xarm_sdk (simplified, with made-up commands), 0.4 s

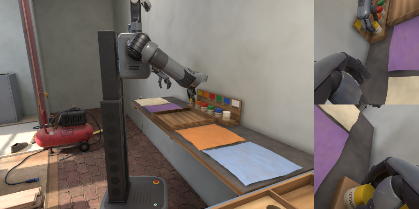R 431 270 878, 24 3 -97, -13 99 0, 36, tips 16 19 124, 26 72 125, 6 72 124, -14 43 56. L 220 519 936, 5 8 -100, -89 46 -1, 54, tips 17 -12 124, 27 -82 125, 6 -82 125, -13 -40 67. Base. Camera 190 -1204 1218, -2 97 -25, 100 2 -1
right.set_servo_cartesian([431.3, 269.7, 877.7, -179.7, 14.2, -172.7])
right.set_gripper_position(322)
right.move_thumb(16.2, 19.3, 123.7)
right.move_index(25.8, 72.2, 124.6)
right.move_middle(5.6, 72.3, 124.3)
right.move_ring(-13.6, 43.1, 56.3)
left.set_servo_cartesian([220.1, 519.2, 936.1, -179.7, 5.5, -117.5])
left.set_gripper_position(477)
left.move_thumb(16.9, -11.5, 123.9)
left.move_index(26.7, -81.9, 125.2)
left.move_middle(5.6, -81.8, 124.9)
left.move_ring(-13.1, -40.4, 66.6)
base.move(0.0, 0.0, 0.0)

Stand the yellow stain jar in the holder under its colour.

right.set_servo_cartesian([431.9, 270.1, 871.5, -179.8, 14.3, -172.7])
right.set_gripper_position(192)
right.move_thumb(18.2, 37.5, 119.6)
right.move_index(24.9, 62.7, 122.7)
right.move_middle(5.6, 63.2, 121.5)
right.move_ring(-13.4, 43.2, 56.3)
left.set_servo_cartesian([220.0, 518.9, 936.2, -179.6, 5.5, -117.5])
left.set_gripper_position(476)
left.move_thumb(16.9, -11.8, 123.9)
left.move_index(27.0, -82.5, 125.2)
left.move_middle(5.6, -81.9, 124.9)
left.move_ring(-13.1, -40.5, 66.6)
base.move(-0.2, 0.0, 0.0)
